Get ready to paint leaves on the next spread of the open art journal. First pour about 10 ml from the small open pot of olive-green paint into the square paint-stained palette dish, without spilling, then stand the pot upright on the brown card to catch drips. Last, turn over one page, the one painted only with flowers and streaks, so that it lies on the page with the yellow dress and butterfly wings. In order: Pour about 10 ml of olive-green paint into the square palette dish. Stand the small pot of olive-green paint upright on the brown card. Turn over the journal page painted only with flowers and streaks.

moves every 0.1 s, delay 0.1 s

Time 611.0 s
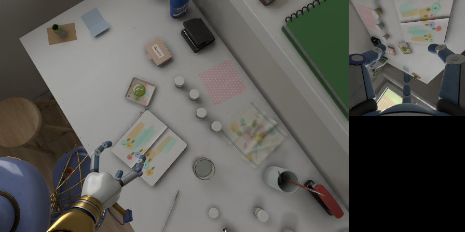C583 R464635235521582553404529494099t500442647i550529646m450529647e402554143

hold
hold
hold
hold
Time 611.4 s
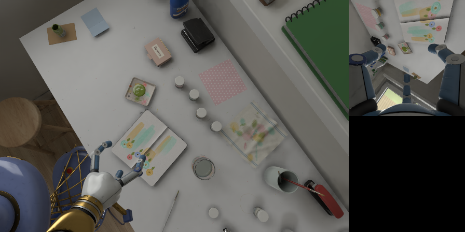C583 R464635235521582553404529493099t500442647i550529646m450529647e402554143

hold
hold
hold
hold
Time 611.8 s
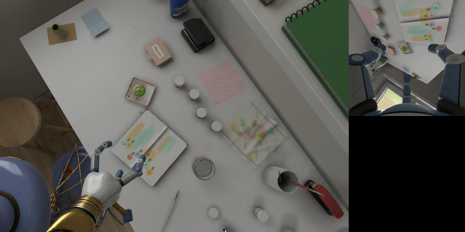C583 R464635235521582553404529493099t500442647i550529646m450529647e402554143

hold
hold
hold
hold
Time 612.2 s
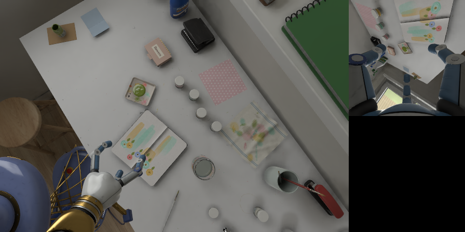C583 R464635235521582553404529493099t500442647i550529646m450529647e402554143

done
